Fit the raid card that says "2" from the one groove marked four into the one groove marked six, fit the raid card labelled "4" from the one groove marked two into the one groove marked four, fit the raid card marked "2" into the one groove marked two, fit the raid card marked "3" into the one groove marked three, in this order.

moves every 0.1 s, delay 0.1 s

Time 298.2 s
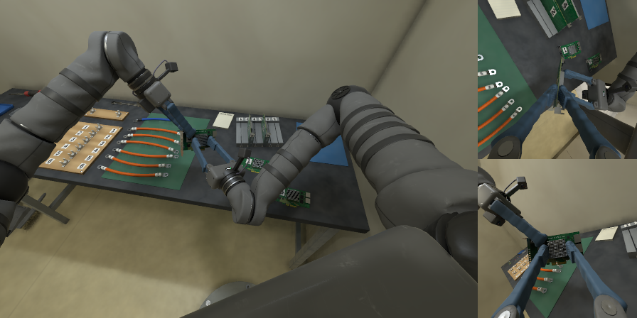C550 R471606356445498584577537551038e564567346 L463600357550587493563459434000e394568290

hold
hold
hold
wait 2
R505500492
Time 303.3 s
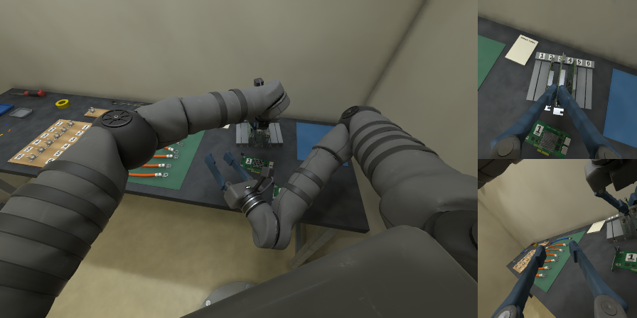C550 R483610343445499584575543550052e575577342 L516621393497583556600502503000e453556305

hold
hold
hold
L500503501500500499500
L500506501
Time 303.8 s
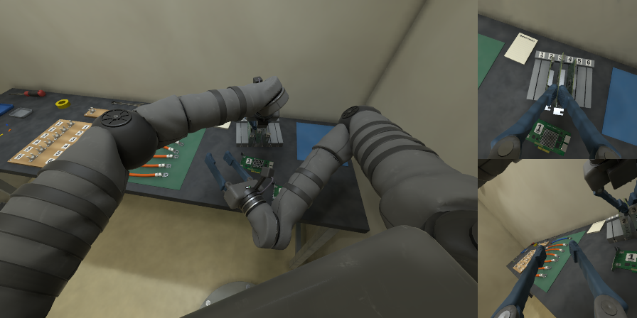C550 R483609343445499584575543550052e575577342 L516621393497583555600501503000e453556305

L499510501
L499511501
L500513501
L500513501
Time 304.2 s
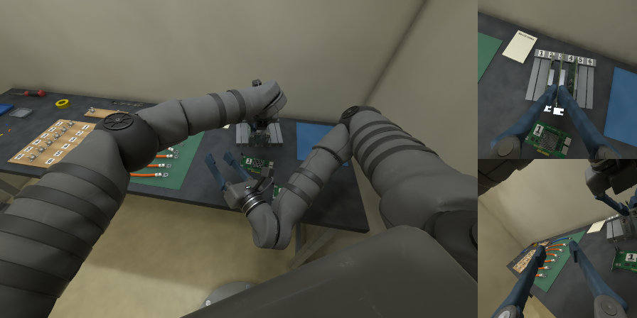C550 R483609343445499584575543550052e575577342 L516625393498583555600501503000e453558305

L501510501
hold
L500502500
hold
